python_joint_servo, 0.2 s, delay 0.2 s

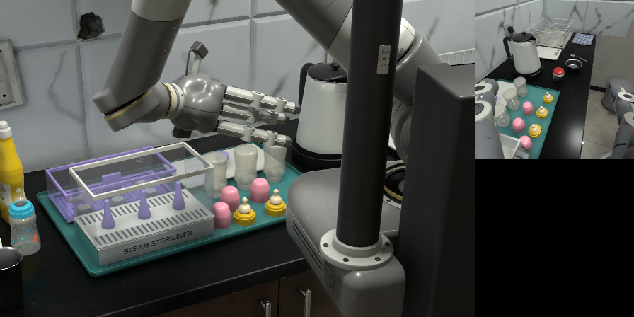R joints -73 40 -25 116 -79 88 -144, 484 145 324, 47 -83 -28, -88 -48 -5, 152, tips 0 -91 176, 30 124 157, 0 89 178, -30 124 157. Torso joints 884. Base. Camera -810 524 874, 86 -25 -44, -27 -96 1
arm.servo_j([-1.275, 0.694, -0.430, 2.032, -1.377, 1.533, -2.520])
arm.gripper.move(0.152)
arm.move_thumb(0.000, -0.091, 0.176)
arm.move_index(0.030, 0.124, 0.157)
arm.move_middle(0.000, 0.089, 0.178)
arm.move_ring(-0.030, 0.124, 0.157)
torso.move(0.884)
base.move(0.000, 0.000, 0.000)

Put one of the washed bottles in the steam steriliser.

arm.servo_j([-1.200, 0.610, -0.438, 2.020, -1.274, 1.413, -2.023])
arm.gripper.move(0.121)
arm.move_thumb(0.000, -0.074, 0.176)
arm.move_index(0.030, 0.125, 0.157)
arm.move_middle(0.000, 0.069, 0.178)
arm.move_ring(-0.030, 0.125, 0.157)
